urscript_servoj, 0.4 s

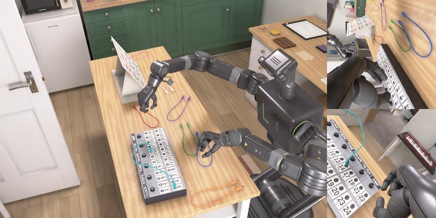R joints 114 52 -87 78 94 -69 6, 628 -300 192, -2 4 -100, 93 36 0, 6, tips 17 31 105, 18 61 107, 6 44 74, -10 40 66, -21 39 59. L joints 132 46 -109 122 88 -34 -25, 486 49 179, 63 -7 -77, 10 100 0, 25, tips 15 -27 125, 24 -66 126, 6 -67 125, -10 -40 66, -21 -39 60. Torso joints 175. Base. Camera 887 928 1213, -20 -75 -63, -95 31 -6
servoj([1.9951, 0.9134, -1.5138, 1.3560, 1.6493, -1.2061, 0.1102]) # right
rq_move(239) # right
set_thumb([0.017, 0.031, 0.105]) # right
set_index([0.018, 0.061, 0.107]) # right
set_middle([0.006, 0.044, 0.074]) # right
set_ring([-0.010, 0.040, 0.066]) # right
set_little([-0.021, 0.039, 0.059]) # right
servoj([2.3067, 0.7997, -1.9051, 2.1350, 1.5396, -0.5874, -0.4298]) # left
rq_move(190) # left
set_thumb([0.015, -0.027, 0.125]) # left
set_index([0.024, -0.066, 0.126]) # left
set_middle([0.006, -0.067, 0.125]) # left
set_ring([-0.010, -0.040, 0.066]) # left
set_little([-0.021, -0.039, 0.060]) # left
set_torso([0.175])
set_base([0.000, 0.000, 0.0000])

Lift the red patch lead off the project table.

servoj([1.8222, 1.0157, -1.4968, 1.2804, 1.7210, -1.0796, -0.1463]) # right
rq_move(234) # right
set_thumb([0.017, 0.030, 0.107]) # right
set_index([0.017, 0.063, 0.108]) # right
set_ring([-0.010, 0.041, 0.066]) # right
servoj([2.3478, 0.9841, -1.9005, 2.2242, 1.6602, -0.6413, -0.5879]) # left
rq_move(188) # left
set_little([-0.021, -0.039, 0.059]) # left
set_base([0.000, 0.000, -0.0001])
